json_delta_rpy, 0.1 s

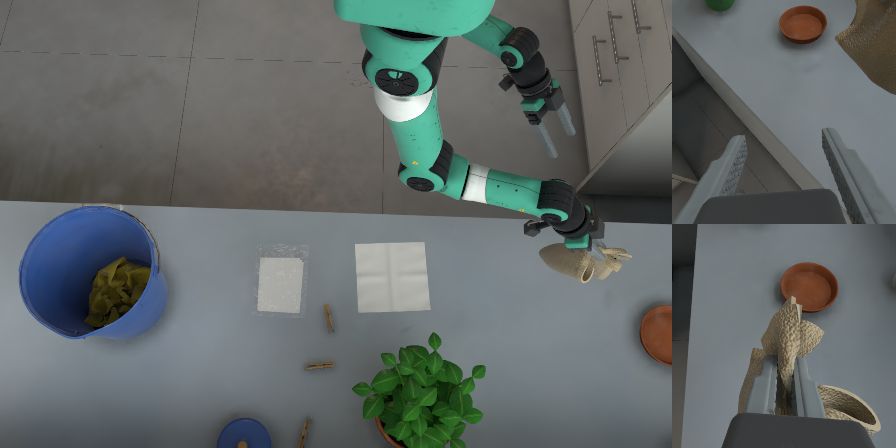R 463 -224 308, 64 -1 -77, -1 -100 0, 10. L 362 3 329, 61 -33 -72, -48 -88 -1, 60. Base. Camera 1 -717 1491, -6 35 -93, 98 19 1

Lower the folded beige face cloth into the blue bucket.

{"right": {"position": {"x": 0.1, "y": 0.2, "z": 4.4}, "grip": 0.07}, "left": {"position": {"x": 0.1, "y": 0.0, "z": 4.2}}}
